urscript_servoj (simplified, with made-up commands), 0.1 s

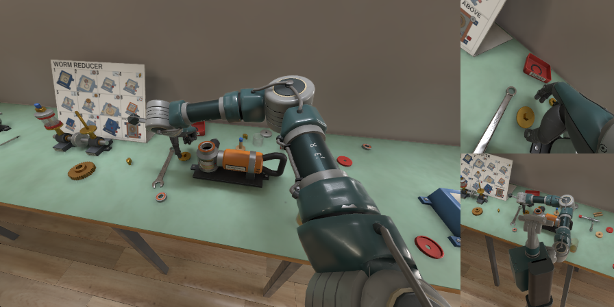R joints 103 31 -108 88 -116 84 -80, 649 -135 914, 0 0 -100, 77 -64 0, 66, tips 15 6 124, 23 87 125, 7 87 125, -10 40 66, -22 39 59. Torso joints 607. Base. Head -30 42. Camera 127 -45 1335, 64 -37 -67, -50 -87 0
servoj([1.7957, 0.5338, -1.8936, 1.5363, -2.0202, 1.4585, -1.3941])
rq_move(81)
set_thumb([0.015, 0.006, 0.124])
set_index([0.023, 0.087, 0.125])
set_middle([0.007, 0.087, 0.125])
set_ring([-0.010, 0.040, 0.066])
set_little([-0.022, 0.039, 0.059])
set_torso([0.607])
set_base([0.000, 0.000, 0.0000])
set_head([-0.5224, 0.7334])

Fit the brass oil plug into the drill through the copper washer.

servoj([1.7905, 0.5327, -1.8956, 1.5363, -2.0243, 1.4551, -1.3898])
set_thumb([0.015, 0.007, 0.124])
set_index([0.023, 0.086, 0.125])
set_middle([0.006, 0.087, 0.125])
set_base([0.000, 0.000, 0.0001])
set_head([-0.5211, 0.7326])
